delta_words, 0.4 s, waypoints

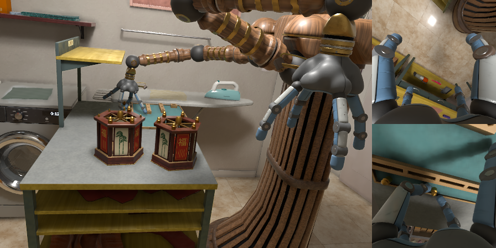R -332 514 1679, -14 99 -2, -32 -7 -95, 27, tips 0 -24 179, 145 0 158, 0 23 178, -146 0 158. L 296 203 571, 0 100 0, -2 0 100, 195, tips 0 110 179, 110 0 179, 0 -110 179, -110 0 179. Base. Camera 544, 3 33 94, 99 -10 0

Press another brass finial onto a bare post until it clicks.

R right 1 near 1 tipaway 0 close 15t500509497i498500502m500489496r503500502 L right 0 tipaway 0 B500500500
